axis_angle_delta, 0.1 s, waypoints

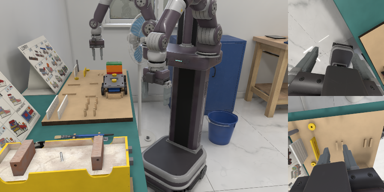R 230 -506 127, 0 0 -100, -76 65 0, 38. L 524 184 125, 0 0 -100, 0 -100 0, 94. Base. Camera 1187 648 483, -72 -57 -40, -62 78 1

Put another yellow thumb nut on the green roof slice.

right position: 0.8 -3.9 -2.2; rotation: -0.01 0.00 1.00 30.9
left position: 0.0 0.0 0.0
base: 0.0 0.0 0.0
